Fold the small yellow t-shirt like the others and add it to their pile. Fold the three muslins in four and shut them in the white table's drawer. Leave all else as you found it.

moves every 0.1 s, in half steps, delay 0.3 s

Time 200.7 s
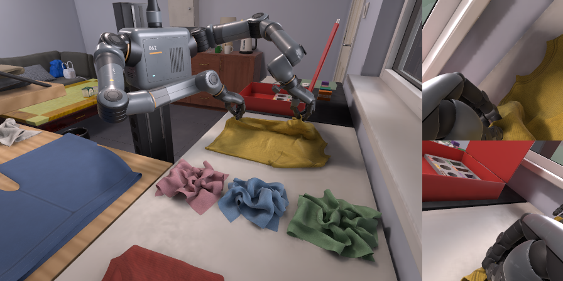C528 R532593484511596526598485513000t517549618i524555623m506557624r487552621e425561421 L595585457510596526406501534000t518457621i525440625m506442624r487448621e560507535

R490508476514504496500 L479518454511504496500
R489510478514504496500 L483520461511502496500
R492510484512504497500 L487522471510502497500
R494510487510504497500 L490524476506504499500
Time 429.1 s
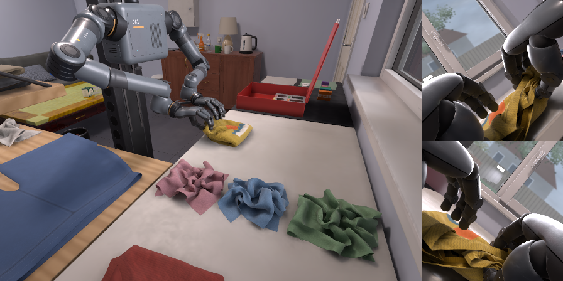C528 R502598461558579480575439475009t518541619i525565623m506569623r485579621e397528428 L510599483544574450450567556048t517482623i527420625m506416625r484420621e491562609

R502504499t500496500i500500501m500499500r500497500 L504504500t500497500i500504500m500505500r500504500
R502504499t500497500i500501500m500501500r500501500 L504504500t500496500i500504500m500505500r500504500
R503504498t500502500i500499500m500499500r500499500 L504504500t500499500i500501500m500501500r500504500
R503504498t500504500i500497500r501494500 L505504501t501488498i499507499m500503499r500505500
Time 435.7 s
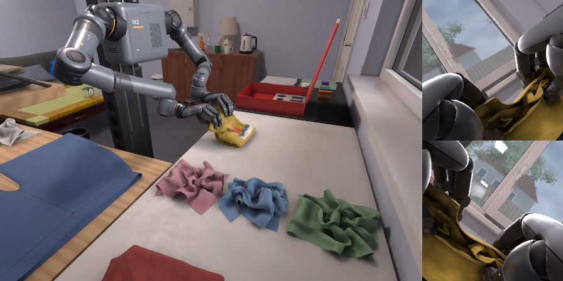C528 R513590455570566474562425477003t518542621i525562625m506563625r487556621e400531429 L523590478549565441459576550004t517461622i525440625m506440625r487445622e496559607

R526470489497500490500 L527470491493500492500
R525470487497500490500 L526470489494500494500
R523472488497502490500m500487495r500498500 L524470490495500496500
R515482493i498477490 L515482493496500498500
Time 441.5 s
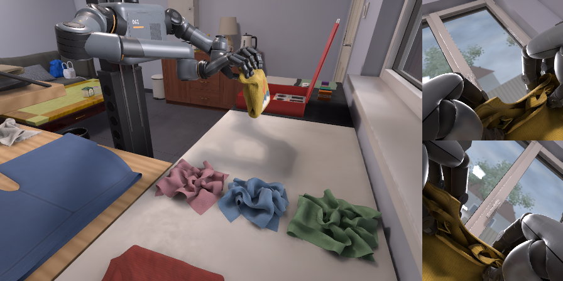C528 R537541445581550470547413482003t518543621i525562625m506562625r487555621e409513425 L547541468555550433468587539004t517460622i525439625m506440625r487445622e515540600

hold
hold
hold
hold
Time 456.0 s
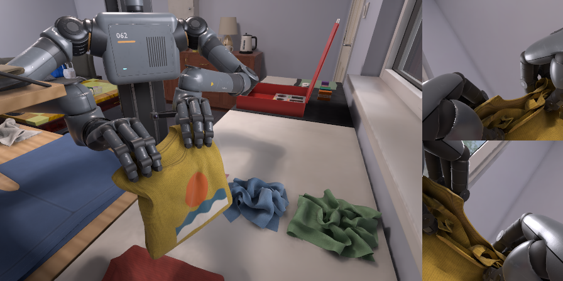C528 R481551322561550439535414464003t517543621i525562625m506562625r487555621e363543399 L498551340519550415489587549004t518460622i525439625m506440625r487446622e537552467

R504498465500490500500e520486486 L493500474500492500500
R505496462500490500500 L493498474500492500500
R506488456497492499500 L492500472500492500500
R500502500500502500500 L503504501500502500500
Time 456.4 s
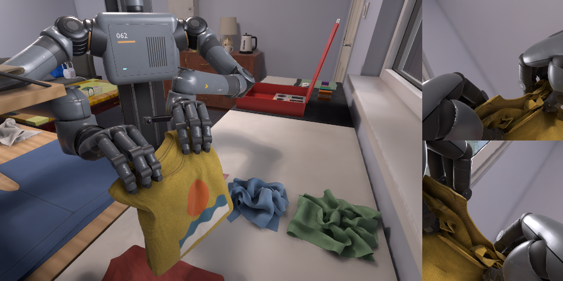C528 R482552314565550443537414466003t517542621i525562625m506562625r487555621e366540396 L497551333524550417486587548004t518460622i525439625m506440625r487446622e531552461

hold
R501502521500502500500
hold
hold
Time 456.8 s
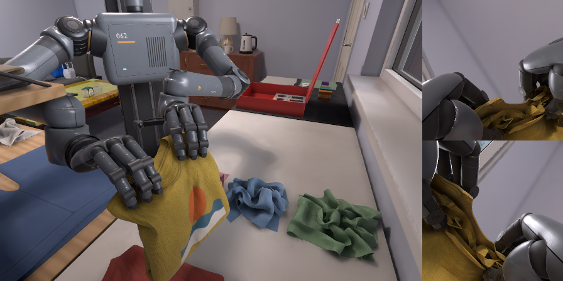C528 R482553310567551446539414467003t517542621i525562625m506562625r487555621e369540395 L496551331525550417486587548004t518460622i525439625m506440625r487446622e530552460

hold
R499504498
R497502499 L498502497
hold
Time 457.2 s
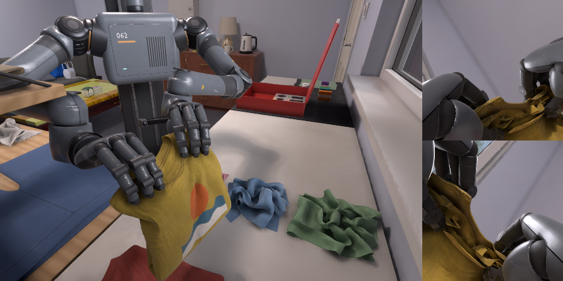C528 R483553313566551445539414467003t517542621i525562625m506562625r487555621e368540395 L496551332525550417486587547004t518460622i525439625m506440625r487446622e530552460

hold
hold
hold
hold
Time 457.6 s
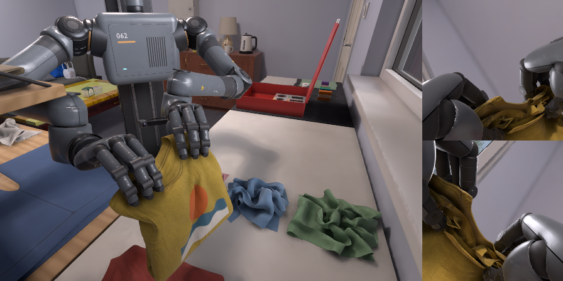C528 R482553312566551445539414467003t517542621i525562625m506562625r487555621e367540396 L496551331525550417486587548004t518460622i525439625m506440625r487446622e530552460

hold
R505498504495500496500 L502500503495498499500
R505498504492500491500 L503502505489498497500
R505500504490500487500 L500506504485500495500
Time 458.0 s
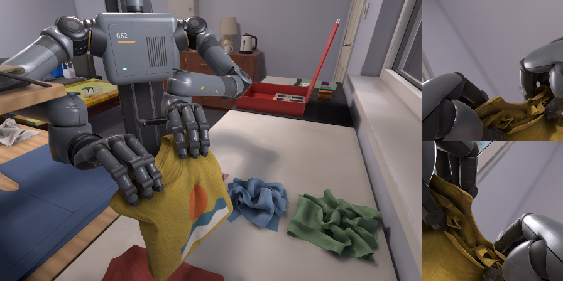C528 R482553312566551445539414467003t517542621i525562625m506562625r487555621e367540396 L496551331525550417486587548004t518460622i525439625m506440625r487446622e530552460

R501498502490500487500 L499504503485500495500
R501496502490500487500 L500504504486500497500
R500496500488500488500 L500502504485500495500
R500498500488502488500 L502504503485498495500
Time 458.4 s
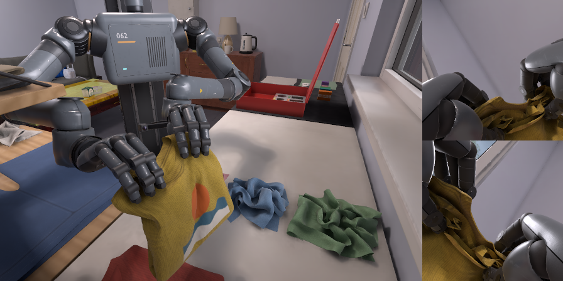C528 R483553313570543443533410472003t517543621i525562625m506562625r487555621e372553402 L496552332527542413488591540004t518460622i525439625m506440625r487446622e528555461

R497502499490502487500t504527486 L502506503486498497500
R497502499490502487500 L499504503485500495500
R498502501491502489500 L499502503485500495500
R499500503495500491500 L499502503i498525489
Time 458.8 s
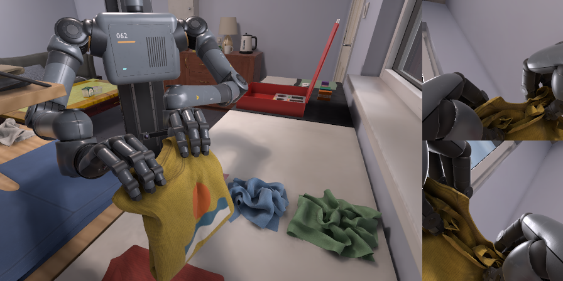C528 R483552313573533440525405480003t518543621i525562625m506563626r487555621e388570416 L496552332528532410490595531004t518460622i525439625m506440625r487446622e526558463

hold
hold
hold
hold
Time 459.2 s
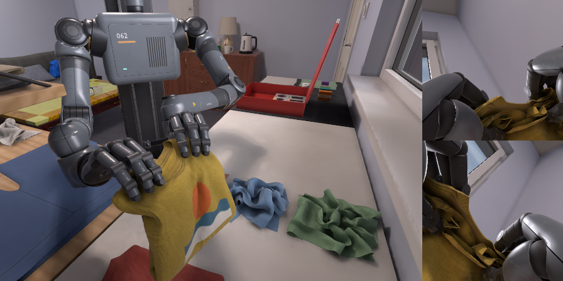C528 R482553313574524438519403484003t517543621i525562625m506563626r487555621e397574421 L496553333529524407493597523004t518460622i525439625m506440625r487446622e525559463

hold
L498498501
hold
hold
hold
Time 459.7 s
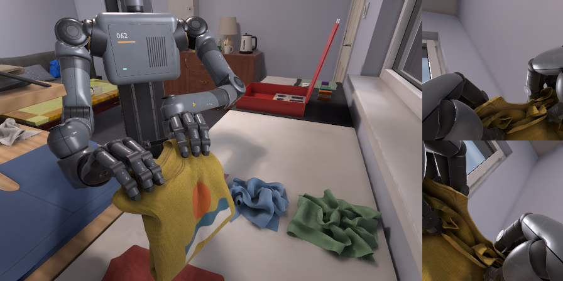C528 R482553313574524438519403484003t517543621i525562625m506563626r487555621e397574421 L496553333529525407493597523004t518460622i525439626m506440625r487446622e525559463

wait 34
B506500500
B519500500
B532500500
R504508491 B537500500
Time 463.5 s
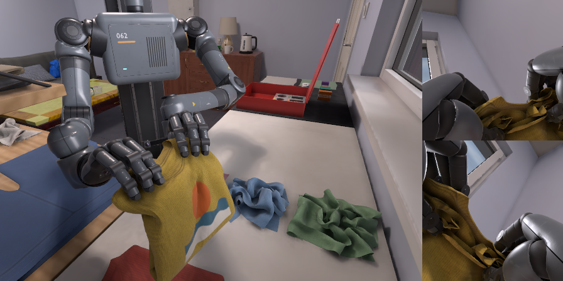C528 R482552313574524438519403485003t517543621i525562625m506563626r487555621e397574420 L496552333529524407493597523004t518460622i525439626m506440625r487446622e525559462

B532500500
B518500500
L495490510497500499500
hold
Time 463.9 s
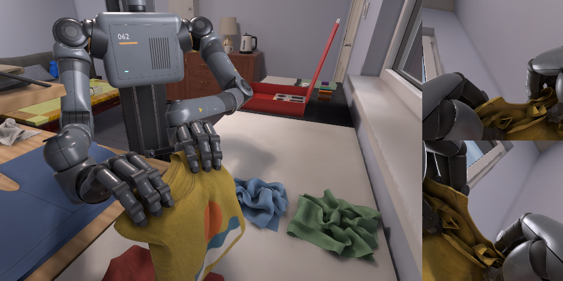C528 R489554298574525438519403484003t517543621i525562625m506563626r487555621e403574407 L503554318529525408492597524004t518460622i525439626m506440625r487446622e531559449

hold
hold
hold
hold
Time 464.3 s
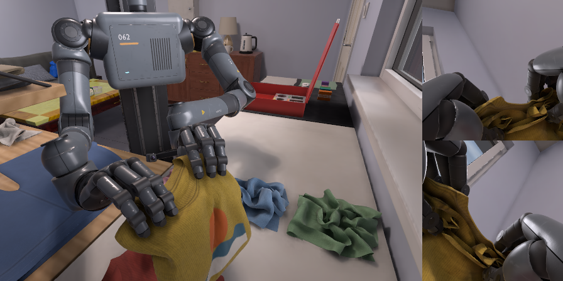C528 R488552299575524438518403485003t517543621i525562625m506563626r487555621e403574406 L502551319529524407493597522004t518460622i525439626m506440625r487446622e532559448

hold
hold
hold
hold
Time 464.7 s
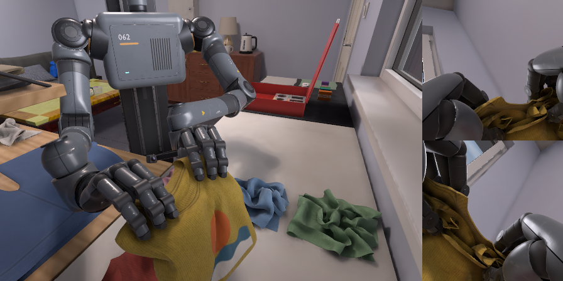C528 R489553298574524438519403484003t517543621i525562625m506563626r487555621e403574406 L503553318529524407493597523004t518460622i525439626m506440625r487446622e532559448

hold
hold
hold
hold
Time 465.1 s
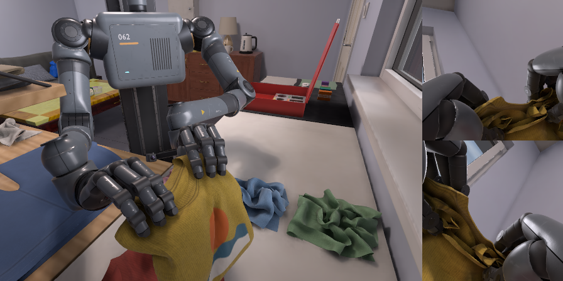C528 R489553298574524438519403484003t517543621i525562625m506563626r487555621e403574406 L503553318529524407492597523004t518460622i525439626m506440625r487446622e532559448

hold
hold
hold
hold
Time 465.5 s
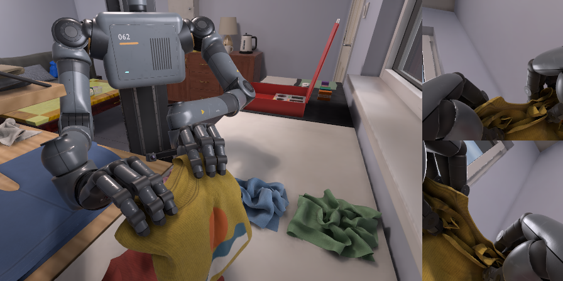C528 R489553298574524438519403484003t517543621i525562625m506563626r487555621e403574406 L503553318529524407493597523004t518460622i525439626m506440625r487446622e532559448

hold
hold
hold
hold
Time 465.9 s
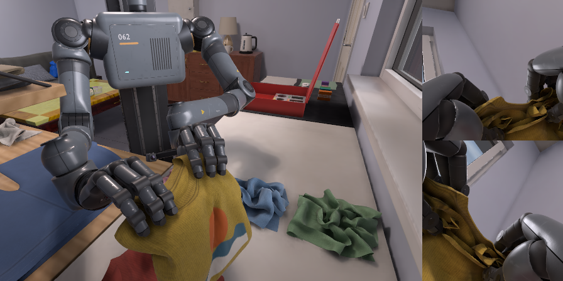C528 R489553298574524438519403484003t517543621i525562625m506563626r487555621e403574406 L503553318529524407493597523004t518460622i525439626m506440625r487446622e532559448

hold
hold
hold
hold
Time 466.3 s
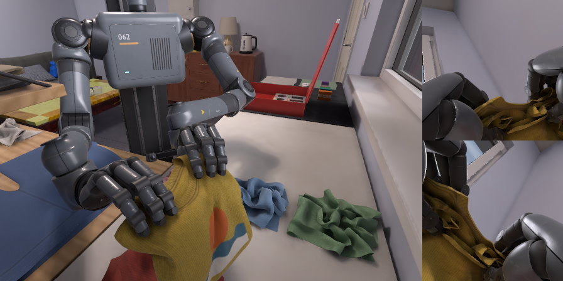C528 R489553298574524438519403484003t517543621i525562625m506563626r487555621e403574406 L503553318529524407493597523004t518460622i525439626m506440625r487446622e532559448

R499500487501498502500 L494500490500498500500
R496500474501496502500 L489500478503494501500
R495502468501496502500 L486502473503494501500
R495502468502496503500 L485502474503494501500
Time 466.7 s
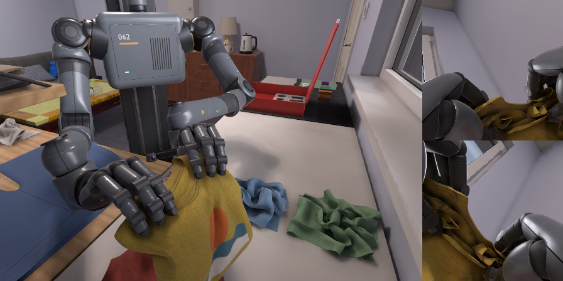C528 R489553297575525438519403484003t517543621i525562625m506563626r487555621e403573405 L502553317529524408492597523004t518460622i525439626m506440625r487446622e531559447

R496500470502496503500 L487502475504494502500
R496500470502496503500 L488500477504494502500
R496502470502496503500 L487500478504494500500
R495502468504496502500 L486500476504492500500
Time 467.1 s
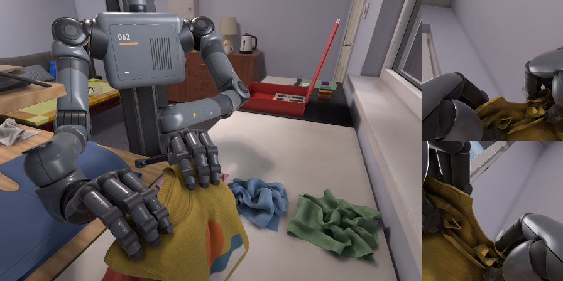C528 R488553290576527441522404484003t517543621i525562625m506563626r487555621e405568399 L500553311533527410490596525004t518460622i525439626m506440625r487446622e524558441

R495502468504496502500 L487502475503492501500
R495500473502496503500 L487502478503494501500
R497500483 L492500486
Rm500486494
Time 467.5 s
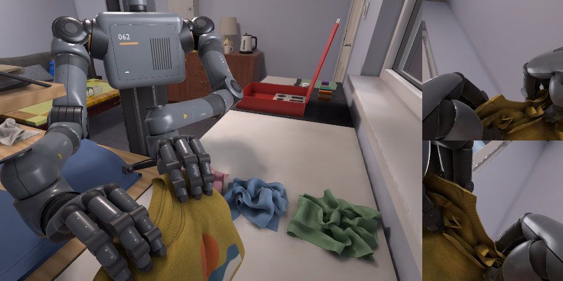C528 R487554284578530445524405482003t517543621i525562625m506563626r487555621e407562393 L497554306538530413488595528004t518460622i525439626m506440625r487446622e517555436

hold
hold
hold
hold
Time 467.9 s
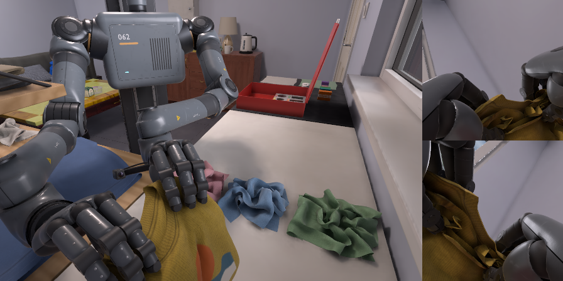C528 R487554281578531445525405482003t517543621i525562625m506563626r487555621e407560391 L496554304539531413487595528004t518460622i525439626m506440625r487446622e515554434

hold
hold
R500500500 L499502503
R500512500e498510497 L499512503e504512500
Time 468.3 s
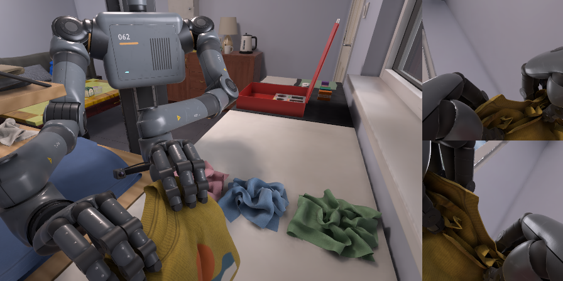C528 R487554281578531445525405482003t517543621i525562625m506563626r487555621e407560391 L496554304539531413488595528004t518460622i525439626m506440625r487446622e515554434

R500528500e498526497 L498528501e504528500
R499542498500500500500e501538497 L500540500e502540499
R501544497e503540498 L500542500e500542500
R502536499e501540497 L501536502e503542501
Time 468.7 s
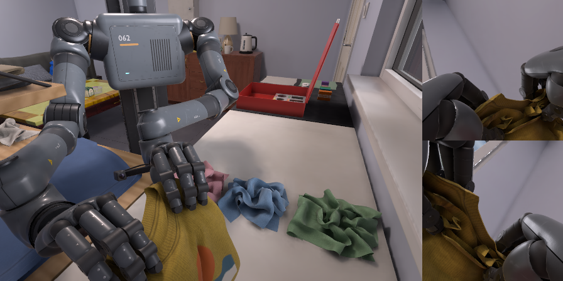C528 R487557282578531445525405482003t517543621i525562625m506563626r487555621e407563391 L496557304539531413488595528004t518460622i525439626m506440625r487446622e515557434

R501520502e499528498 L499520503e503528501
hold
hold
hold
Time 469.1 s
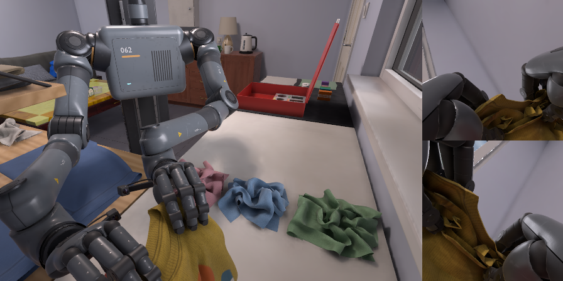C528 R487565281578531446525405482003t517543621i525562625m506563626r487555621e407571391 L496565304539531414488595528004t518460622i525439626m506440625r487446622e515565434

R500502500
L500502500
hold
hold
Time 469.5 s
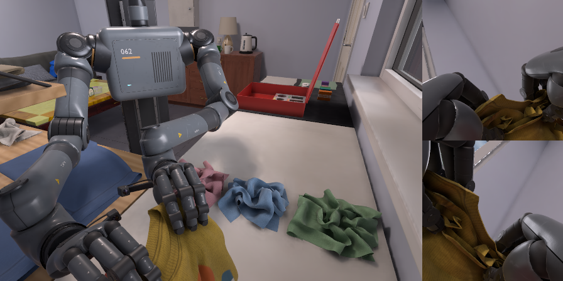C528 R487565282578531446525405482003t517543621i525562625m506563626r487555621e407571391 L496565304539531413488595528004t518460622i525439626m506440625r487446622e515565434

hold
R492506502502498503500 L491504505504498502500
R484510505504496507500 L484510508508498505500
R480512505505498509500 L479514508509498504500
R481512507505498509500r500498500 L479512508509498504500
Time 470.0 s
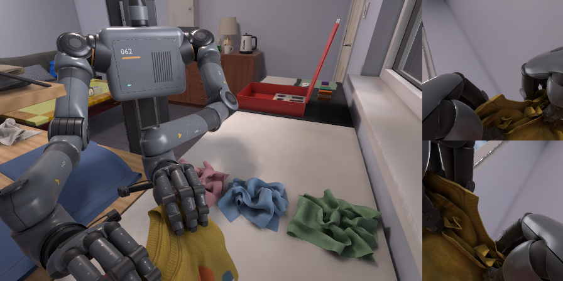C528 R486566282578532446526405482003t517543621i525562625m506563626r487555621e406571391 L496566304540532414487595529004t518460622i525439626m506440625r487446622e515565434

R481514507505496509500 L482512509509498507500
R483512506505496509500 L482512509509496507500
R483514506505498509500 L482514509509496504500
R481514507505498509500r500499499 L481514507509498504500
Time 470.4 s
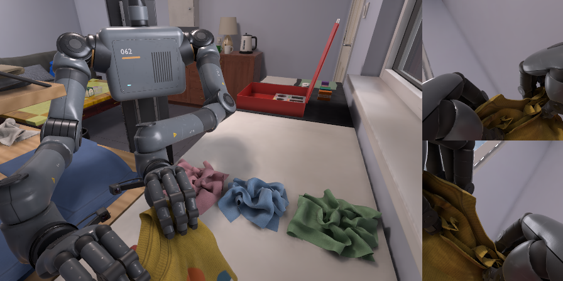C528 R482569283577539450533408479003t517543621i525562625m506563626r487555622e399572391 L491569306539540417482592536004t518460622i525439626m506440625r487446622e513567435

R481514507505496509500 L481512507510498505500
R483512506506496510500t504528485 L482512509510496505500t504469484
R483512506506496510500 L482514509509496504500
R485512507505498509500 L484512508508498505500r500503499
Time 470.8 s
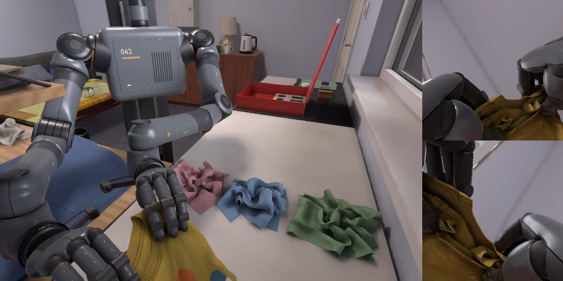C528 R478572285575547453540412476003t517542621i525562625m506562626r487555621e393573391 L487572308540547421478588542004t518460622i525439625m506440625r487446622e510568435

R490508503 L489508504m500513494
L497502502503500501500
R500500500
hold
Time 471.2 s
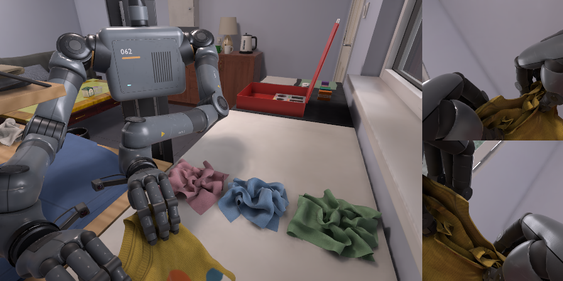C528 R475575286573553456545415473003t517542621i525562625m506562626r487555621e389572391 L484575309540553425475585546004t518460622i525440625m506440625r487446622e507568435

L498498501
hold
R498502501 L498500501
R495506503502498503500 L495506503501498502500
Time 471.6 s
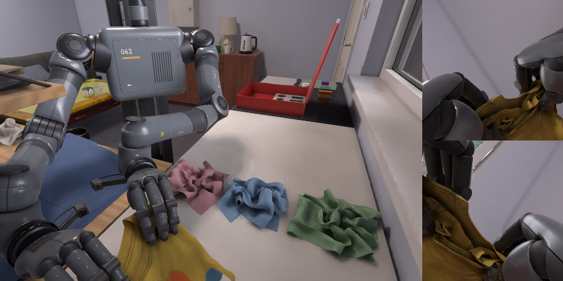C528 R475575286573553456545415473003t517542621i525562625m506562626r487555621e388572391 L484575309540553425475585547004t518460622i525440625m506440625r487446621e507568434

R489512504503496505500 L487512506505498504500
R484514505503496505500 L483514506507498503500e494496494
R483516506504498507500i498476490 L484514508507498503500e497490490
R484516505504498507500 L485514507507498503500e495490491
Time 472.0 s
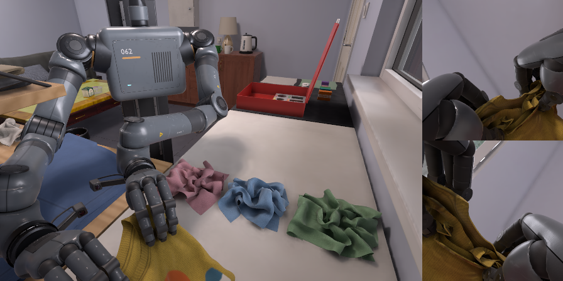C528 R473576287572555458548416473003t517542621i525562625m506562626r487555621e387572391 L482576310540555427473584548004t518460622i525440625m506440625r487446621e506568434

R484514505504496507500 L484514505507498503500e493492492
R484516505504496507500 L484514505507496503500e492492491
R484514505503498505500t504529485 L483514506508496505500e490490492
R485516507503498505500 L484514508508498505500e493490492
